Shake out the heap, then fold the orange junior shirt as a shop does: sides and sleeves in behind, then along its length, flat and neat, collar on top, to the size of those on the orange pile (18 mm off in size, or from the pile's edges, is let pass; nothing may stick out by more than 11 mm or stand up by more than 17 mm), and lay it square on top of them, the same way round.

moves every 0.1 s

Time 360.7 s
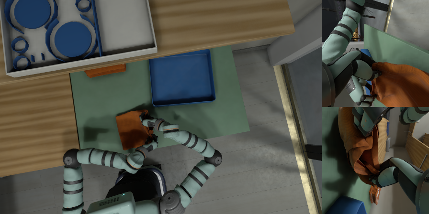C583 R482789273483574564402492482000t516536603i517550605m502548605e568785216 L487789243486579560402496482002t512466603i518451606m504452605e398760218

Rm502488494
hold
Rt502529482
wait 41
R499497499 L499498499
R498495499501500499500 L498495499
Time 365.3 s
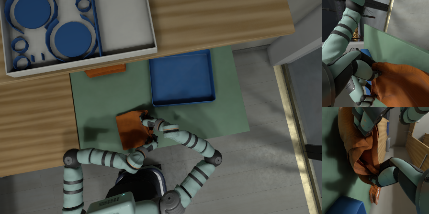C583 R482789273483574564402492482000t517536603i518550605m504548605e568785216 L487789243486579560402496482002t512466603i518451606m504452605e398760218

R496493498 L496493498
R494490497 L494490497
R493486497 L493487497501500500500
R492484497501500499500 L492484497
R490482497 L490482496
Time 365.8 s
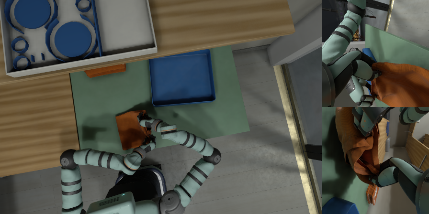C583 R479784273484574565402494482000t517536603i518550605m504548605e566782219 L484783243486578560402496482002t512466603i518451606m504452605e395756217

R489481497501500500500 L489482496
R489482498 L489483497501500501500
R489483498501500499500 L490483497
R489483497 L489482497
R487482496502500499500 L487483496
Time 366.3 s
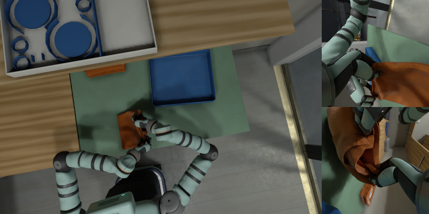C583 R473775272484573566402495482000t517536603i518550605m504548605e561776224 L478774242485578561402495482002t512466603i518451606m504452605e390750216

R486483496 L486484496501499500500
R485484496 L485484496502500499500
R484484496501500500500 L485484496
R484483496502500499500 L484484497501500499500
R485484496502500499500 L485484497
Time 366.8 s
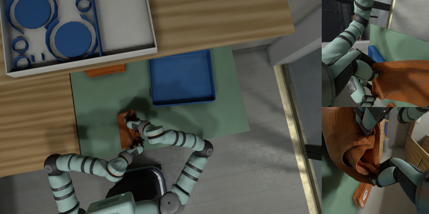C583 R466767271485572568402497482000t517536603i518550605m504548605e553771229 L471767240486577563402497482002t512466603i518451606m504452605e382746213

R487484498 L487484498501499499500
R489483499501500499500 L489483499
R492483501502500499500 L492483501502500500500
R494483503502500500500 L494483503
R496481505502500500500 L496481506502500500500
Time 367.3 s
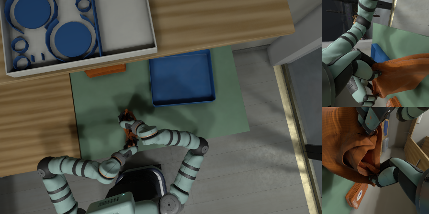C583 R460758272487570570402499482000t517536603i518550605m504548605e547765232 L465758241487575565402498482002t512466603i518451606m504452605e378743210

R497480507502500500500 L497480507502500499500
R497480507502500500500 L498480507502500499500
R498480508503500499500 L498481508503500500500
R498482509 L498482509503500500500t502484494i499514495m500505498
R498484510502500500500 L498484510t503480491i499516493m500507497
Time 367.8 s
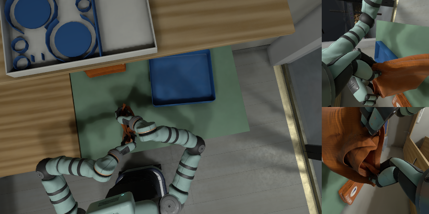C583 R459749276487568572402500482000t517536603i518550605m504548605e541759234 L464749246487573567402499482002t512466603i518451606m504452605e379740209

R499487510502500500500 L499487511502500500500t504477489i498519492m500508496
R500489511502501500500 L500489511t504474486i498521490m500509495
R501489512 L501490512t502480491i496516493m500507497
R502490513502500501500 L502490513502500500500t501485494i496512495m500505498
R504491514 L504491514t503483493i499514494
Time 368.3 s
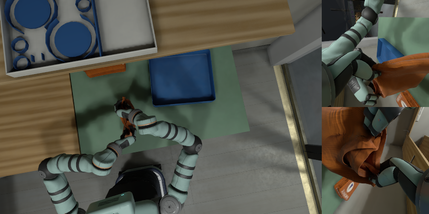C583 R459742284487566574402500482000t517536603i518550605m504548605e537757235 L464742254487571569402500482001t511466604i515451606m503453605e382739210

R506492515 L506492515t504480491i501517493m500506497
R507492516501500500500 L507493516501500500500t504476488i500519491m500508496
R508493517502500500500 L507494517502500500500t505473486i500521490m501509496
R507495516 L507495516t506470483i503523488m501509495
R507496514 L507496514t506468481i502525487m501510495
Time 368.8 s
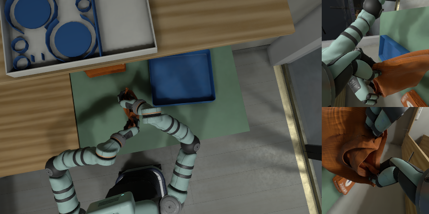C583 R463739294486565575402500482000t517536603i518550605m504548605e535756235 L468740264487570570402500482001t513466604i517451606m504454605e389740212

R506497510 L505497510t504470483i499524488m500509495
R503498506 L503497506t503473486i499522490m500508496
R501498502 L501497502501500500500t502479491i499517493m501506497
L500498499t501484494i500514495m501504498
hold
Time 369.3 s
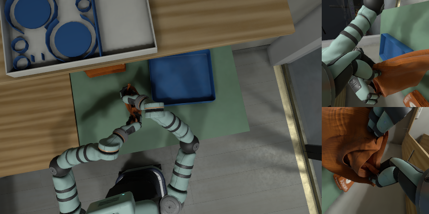C583 R465739298487564575402500482000t517536603i518550605m504548605e534756235 L470739268487570571402500482001t512466604i514451606m503454605e393740212

hold
Li500515494
Lm500505498
hold
R499497498
hold
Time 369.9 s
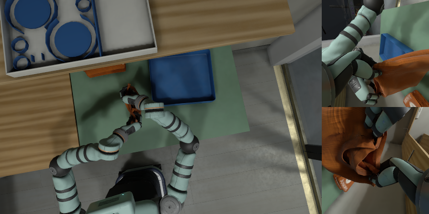C583 R465739298487564575402500482000t517536603i518550605m504548605e534756235 L470739268487570571402500482001t514466604i517451606m503454605e393740212

hold
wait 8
B506502500
B515505500
L497500502 B526509500
B535512500
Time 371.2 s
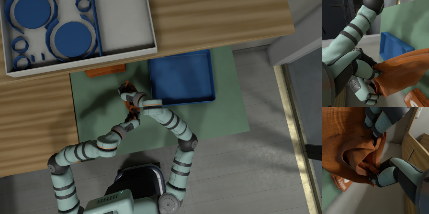C583 R462738303486564576402500482000t517536603i518550605m504548605e530756241 L468739273487569571402500482001t514466604i517451606m503454605e389740218

B543515500
B548517501
B551518501
B551518500
B550517500
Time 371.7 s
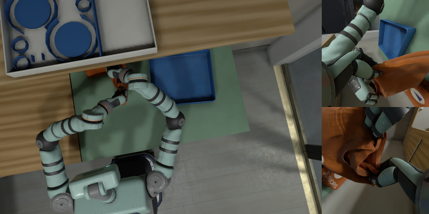C583 R447739328487564575402500482000t517536603i518550605m504548605e517756266 L453739298487570571402500482001t514466604i517451606m503454605e375740243

B546516500
B540514500
B532511500
R501496496501500500500 B523508501
B512504501
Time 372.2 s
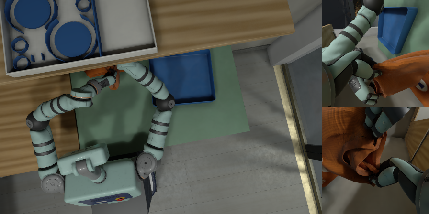C583 R436739348487564575402501482000t517536603i518550605m504548605e506756285 L442739317487570570402500482001t514466604i517451606m503454605e365740261

R501497496
hold
hold
hold
hold
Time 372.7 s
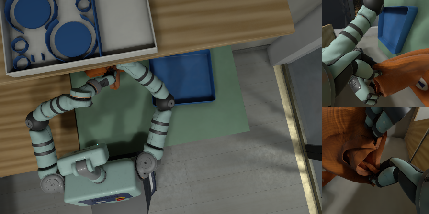C583 R437739347486564576402500482000t517536603i518550605m504548605e506756285 L442739317487569571402500482001t514466604i517451606m503454605e364740262

hold
hold
hold
hold
R499499499 L499499499
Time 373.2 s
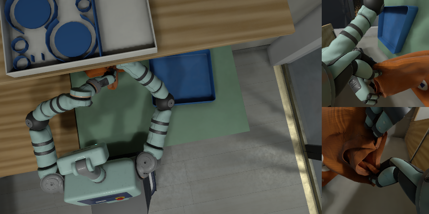C583 R436739348486564576402501482000t517536603i518550605m504548605e506756285 L442739317487570571402500482001t514466604i517451606m503454605e364740262

hold
hold
hold
hold
hold
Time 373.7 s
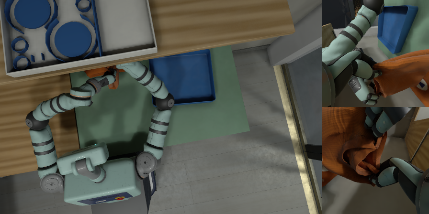C583 R436739348486564576402501482000t517536603i518550605m504548605e506756285 L442739318487570571402500482001t514466604i517451606m503454605e364740262

hold
hold
hold
hold
hold
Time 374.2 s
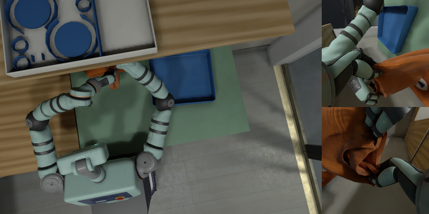C583 R436739348486564576402501482000t517536603i518550605m504548605e506756285 L442739318487570571402500482001t514466604i517451606m503454605e364740262

hold
hold
hold
hold
B503500500
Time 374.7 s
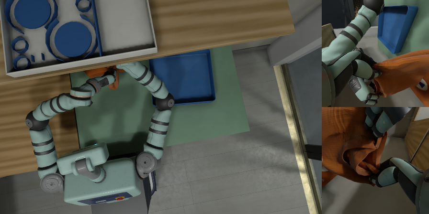C583 R436739348486564576402501482000t517536603i518550605m504548605e506756285 L442739318487570571402500482001t514466604i517451606m503454605e364740262

B512500499
B522500497
B526500497
B519500498
hold
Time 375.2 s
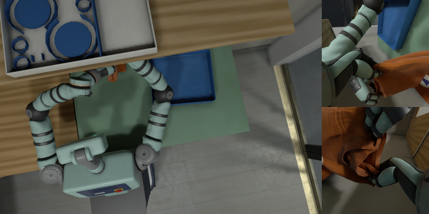C583 R436740358487564575402501483000t517536603i518550605m504548605e505757295 L441740328487570570402500482001t514466604i517451606m503454605e363740272

hold
hold
hold
hold
hold
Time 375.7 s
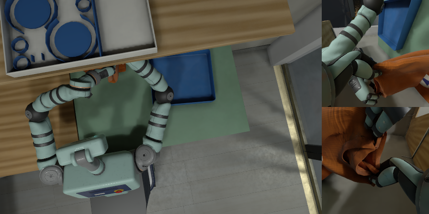C583 R436739357487564576402501483000t517536603i518550605m504548605e505756294 L441739327487570571402500482001t514466604i517451606m503454605e363740272

hold
hold
hold
hold
hold
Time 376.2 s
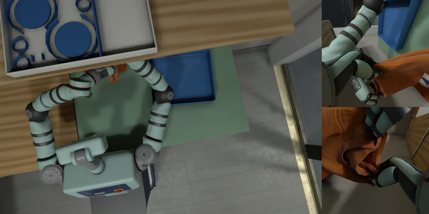C583 R436739357487564576402501483000t517536603i518550605m504548605e505756295 L441739327487569571402500482001t514466604i517451606m503454605e363740272

hold
hold
hold
hold
hold
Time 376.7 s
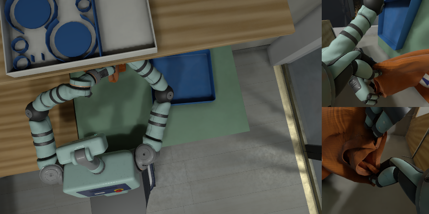C583 R436739357487564576402501483000t517536603i518550605m504548605e505756295 L441739327487570571402500482001t514466604i517451606m503454605e363740272

hold
R500498500 L500498500
R500498501 L500498501
R501498503 L501498503
R501498506 L501498506
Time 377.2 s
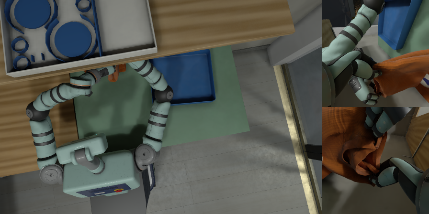C583 R436739359487564576402501483000t517536603i518550605m504548605e504756295 L442739328487570571402500482001t514466604i517451606m503454605e364740272

R502498508 L502498508501500500500
R503498508 L502499508
R503498508501500500500 L502498508
R502498508 L502498508
R502498508 L503498508
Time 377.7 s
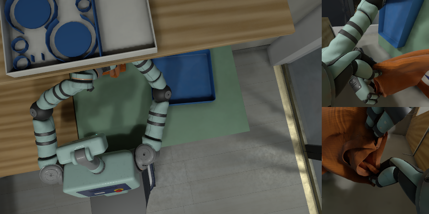C583 R438739364487564576402501482000t517536603i518550605m504548605e502756295 L443739334487569571402500482001t514466604i517451606m503454605e368741273

R502498509 L502498508501500500500
R502498509 L502498508
R502498508 L502498508
R502497508 L502498508
R502497508 L502498508
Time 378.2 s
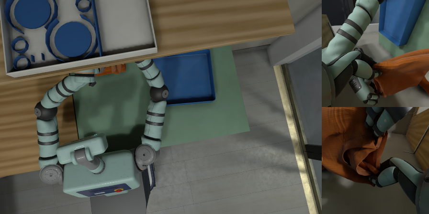C583 R440739370487564576402501482000t517536603i518550605m504548605e498754296 L445739339487569571402500482001t514466604i517451606m503454605e373741273

R503498508501500500500 L502498508501500500500
R503498508 L502498508
R502498507 L502498507
R501498506 L501498506
R501498504 L501498504
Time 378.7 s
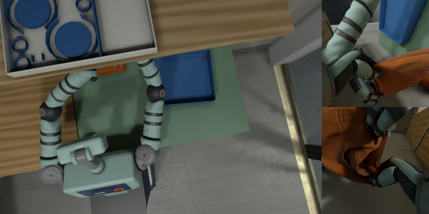C583 R441739376486563576402500482000t517536603i518550605m504548605e495752296 L447739345487569572402500482001t514466604i517451606m503454605e378741273

R500498501 L500498502
R500498499
hold
hold
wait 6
Le498494498
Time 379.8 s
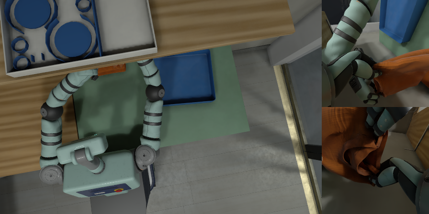C583 R442739376487563576402501482000t517536603i518550605m504548605e494751296 L447739346487568572402500482001t514466604i517451606m503454605e379741273

Re496501500 Le496487495
Le497485494
L500498498
R501498498 L501498499
R503499499 L503499499
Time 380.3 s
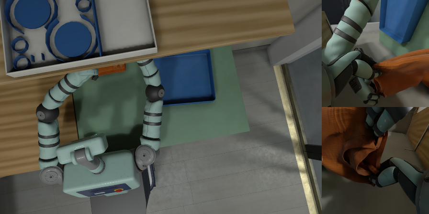C583 R442739376487563576402501482000t517536603i518550605m504548605e494752296 L448739346487568572402500482001t514466604i517451606m503454605e378735270

R506499499 L505499499
R507499499 L507499499
R508500499501500501500 L508499499
R508500499 L508500499
R508501500 L508501500501500500500
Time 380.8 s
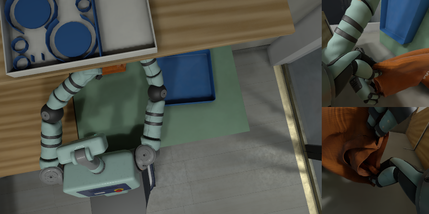C583 R446739377486562577402500482000t517536603i518550605m504548605e497753296 L452739347487569572402500482001t514466604i517451606m503454605e383736270

R508502500 L507501500
R507502499 L507501499
R507502499 L507502499
R507503499 L506503499
R507504499 L506504499e508501498
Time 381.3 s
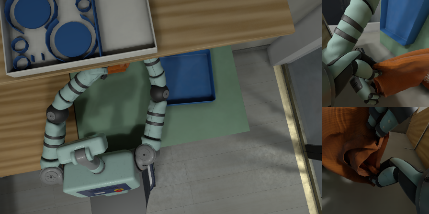C583 R451742378486563577402500482000t517536603i518550605m504548605e499755296 L457741348487568572402500482001t514466604i517451606m503454605e388737269

R506505499 L506505499e508500498
R505506499 L505506498
R503507499 L502508498
R500507498 L499507499500500499500
R497508498500500499500 L496507498
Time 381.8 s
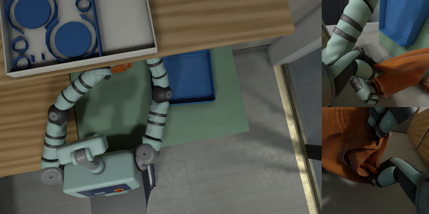C583 R454746378486562577402500482000t517536603i518550605m504548605e502758295 L459746348487568572402500482001t514466604i517451606m503454605e389737269

R495506497500500498500 L495507496500500499500
R494504497 L493504496500500498500
R493501497500500499500 L493501496500500498500
R492500496501500498500 L491500497501500498500
R491499496501500498500 L490500497
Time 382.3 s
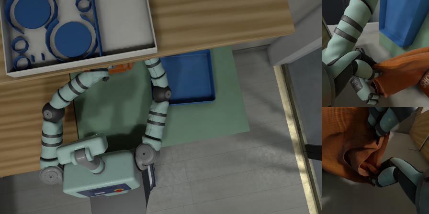C583 R451749378488563577402503482000t517536603i518550605m504548605e502760296 L456749348489568573402504482001t514466604i517451606m503454605e381738271

R489499496 L489500496500500498500
R489499496500500498500 L489499496
R489499496 L489499496500500499500
R489498496501500498500 L488499496500500498500
R488499496 L488499496
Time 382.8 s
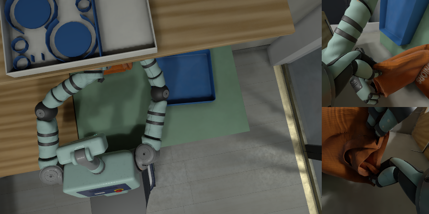C583 R445749377490562577402506482000t517536603i518550605m504548605e499760296 L450749346491568573402507482001t514466604i517451606m503454605e373739272

R488499496500500499500 L488499496500500499500e487501500
R489499496500500498500 L489500496500500498500e487501500
R490500496501500498500 L490500496501500498500
R491500496501500498500 L490500497501500499500
R491501497 L491501497500500498500
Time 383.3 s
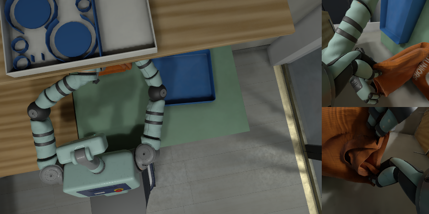C583 R439750376492562578402510482000t517536603i518550605m504548605e496760297 L445750345493567574402509482001t514466604i517451606m503454605e365739272

R491501496500500498500 L491501497500500498500
R491502496 L490502497500500498500
R490502497501500498500 L490502496500500498500
R490503497501500498500 L491503496500500498500
R491502496e495499500 L491503497501500498500
